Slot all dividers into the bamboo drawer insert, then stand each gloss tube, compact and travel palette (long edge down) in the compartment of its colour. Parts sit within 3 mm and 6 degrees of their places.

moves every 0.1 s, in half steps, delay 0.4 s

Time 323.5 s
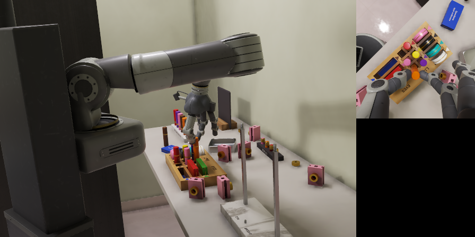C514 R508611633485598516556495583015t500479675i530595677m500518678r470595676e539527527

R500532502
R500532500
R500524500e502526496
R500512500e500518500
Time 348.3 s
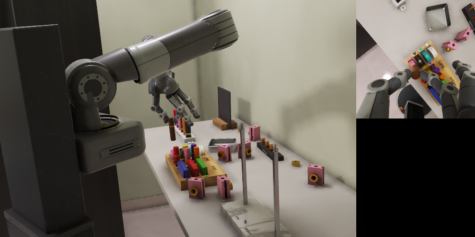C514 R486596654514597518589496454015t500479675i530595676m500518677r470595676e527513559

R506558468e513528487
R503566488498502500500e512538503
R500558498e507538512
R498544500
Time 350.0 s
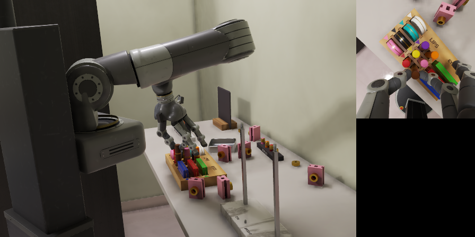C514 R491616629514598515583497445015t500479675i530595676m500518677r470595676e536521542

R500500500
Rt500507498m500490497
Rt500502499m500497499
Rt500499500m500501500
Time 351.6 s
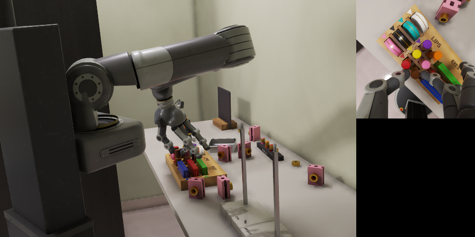C514 R491620629514598516583497444024t500475676i530610668m500523678r470611667e536523542

R500458500498500500500t500486500m500514500e496470496
R500430500496500504500i500502498r500501499e492456492
R502408500492500508500i500504497e491442487
R504400502485500513500e486440495
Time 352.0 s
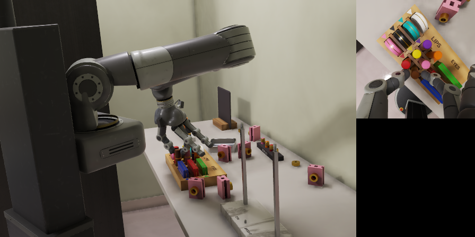C514 R491620629514598516583497444026t500474676i530624658m500524678r470623658e536523542

R502404504481500517500i500502498m500501500e484446503
R500424504483498515500e484458507
R500448502487498511500e488474507
R500472502492500508500e496492506
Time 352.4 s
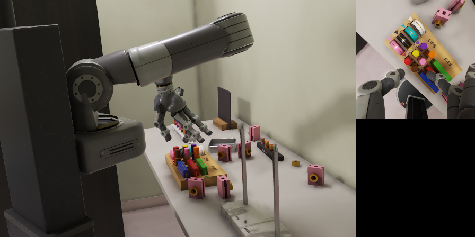C514 R491605629512599513583497444053t500461676i530622659m500537678r470624657e535513540

Re498496504
hold
hold
hold
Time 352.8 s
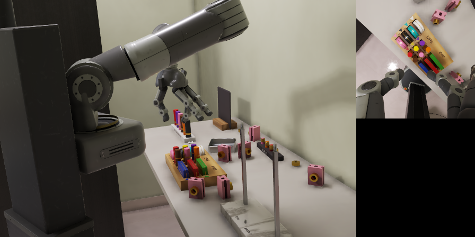C514 R491588630501600501584500445054t500460676i530625657m500538678r470624657e532504540

hold
hold
hold
hold
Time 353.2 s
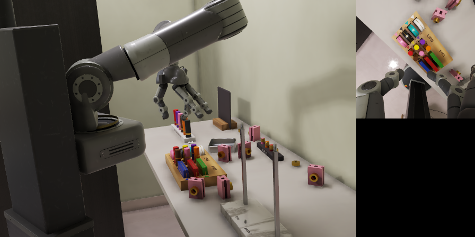C514 R491587630500600500583500445054t500460676i530624657m500538678r470624657e531504541

hold
hold
hold
hold
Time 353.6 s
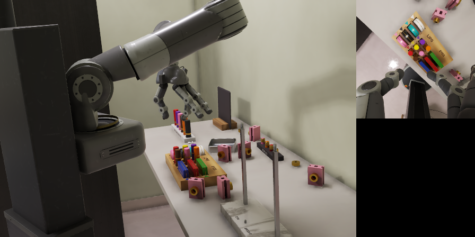C514 R491587630500600500583500445054t500460676i530624657m500538678r470624657e531504541

hold
hold
hold
hold
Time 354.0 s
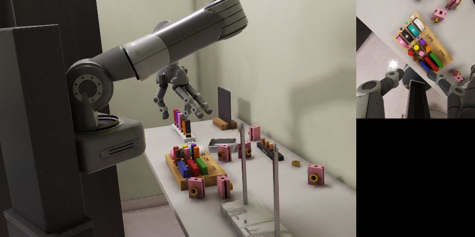C514 R491587630500600500583500445054t500460676i530624657m500538678r470624657e531504541

done
